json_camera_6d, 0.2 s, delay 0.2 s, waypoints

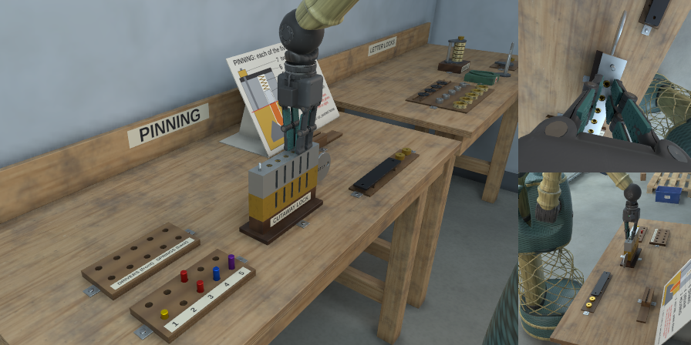R 85 -68 977, 1 89 46, 77 29 -57, 17. Camera 564, -1 -89 -46
{"arm": {"position": [0.085, -0.068, 0.977], "rotation": [0.641, -0.363, 0.677, 0.768, 0.287, -0.573], "gripper": 0.017}}

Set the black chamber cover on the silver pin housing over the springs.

{"arm": {"position": [0.085, -0.073, 0.974], "rotation": [0.639, -0.358, 0.681, 0.769, 0.285, -0.572], "gripper": 0.020}}
